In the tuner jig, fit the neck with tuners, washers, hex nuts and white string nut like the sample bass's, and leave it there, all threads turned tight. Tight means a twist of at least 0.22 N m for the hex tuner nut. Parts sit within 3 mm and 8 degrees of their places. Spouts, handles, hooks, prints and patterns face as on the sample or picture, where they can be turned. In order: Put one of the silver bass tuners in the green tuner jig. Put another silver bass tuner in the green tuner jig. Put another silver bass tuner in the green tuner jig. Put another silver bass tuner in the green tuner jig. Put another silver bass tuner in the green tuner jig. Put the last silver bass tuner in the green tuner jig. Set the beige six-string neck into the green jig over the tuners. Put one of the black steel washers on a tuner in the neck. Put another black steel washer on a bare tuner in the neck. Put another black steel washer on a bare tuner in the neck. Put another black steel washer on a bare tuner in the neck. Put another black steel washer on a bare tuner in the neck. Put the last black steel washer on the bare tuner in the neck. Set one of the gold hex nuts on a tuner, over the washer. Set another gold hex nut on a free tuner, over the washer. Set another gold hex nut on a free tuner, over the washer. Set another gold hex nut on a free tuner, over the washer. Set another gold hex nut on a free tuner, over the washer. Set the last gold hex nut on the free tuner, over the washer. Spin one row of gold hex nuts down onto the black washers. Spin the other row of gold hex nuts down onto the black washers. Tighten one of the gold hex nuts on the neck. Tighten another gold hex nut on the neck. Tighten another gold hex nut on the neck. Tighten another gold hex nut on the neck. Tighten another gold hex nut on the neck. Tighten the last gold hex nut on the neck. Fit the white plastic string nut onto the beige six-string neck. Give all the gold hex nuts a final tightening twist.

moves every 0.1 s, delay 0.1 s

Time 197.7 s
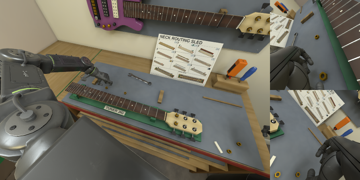C552 R623608274500600500508500600018t514518590i514561591m505536562r492534555l482533550e619552177 L449644373500600500400500501027t513488590i513433591m506463562r491466555l482467550e406558319 E533552

hold
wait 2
L500506499500499500500t500498500i500503500
L500512499500498500500t500496500i500505500
L500517499t500496500i500505500
L500516499t500496500i500505500
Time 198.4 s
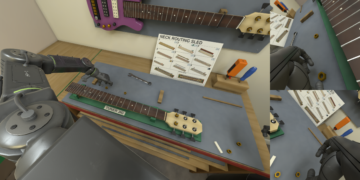C552 R623608274500600500508500600018t514518590i514561591m505536562r492534555l482533550e619552178 L449647373500600500400500500023t513486590i513437592m506463562r491466555l482467550e407558320 E533552

L500513498501499500500i501505500
L500508499i501505500
L500504499t501498500i501505500
Lt501497500i501505500
Lt500496500i500505500
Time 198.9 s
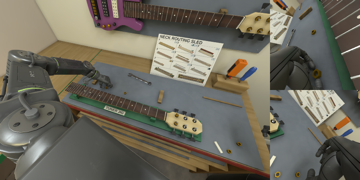C552 R623608274500600500508500600018t514518590i514561591m505536562r492534555l482533550e619552177 L449651373500600500400500499015t514482591i515445592m506463562r491466555l482467550e408560321 E533552

Lt500496500i500505500
Lt500496500i500505500
Lt501496500i501505500
Lt500499500i500501500
Lt500498499i500502499
Lt500496498i500504497m500500497r500500497l501500498
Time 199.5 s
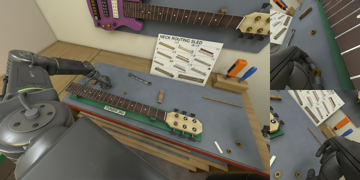C552 R623608274500600500508500600018t514518590i514561591m505536562r492534555l482533550e619552177 L449651373500600500400500499007t514477591i515451592m506463562r491466555l482467550e408560321 E533552

Li501504497
L499496499t500496498i501506497l501500498
L499490499i501506498m500500497r500500498l500500498
L508483495r500500498l500500498
L523477487500499500500m500500497r500500498l500500498
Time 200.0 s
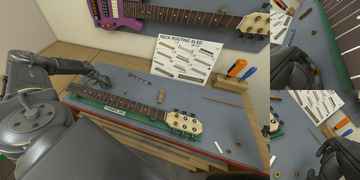C552 R623608274500600500508500600018t514518590i514561591m505536562r492534555l482533550e619552177 L449650373500600500400500499006t514475590i515450592m506463558r492466552l482467547e408560321 E533552

L541477478500497500500
L555480470500496500500i501506497m500500498r500499498l500499499
L564483465500495500500
L568486463500495499500
L569486463500495499500m500499499r500499499l500499499
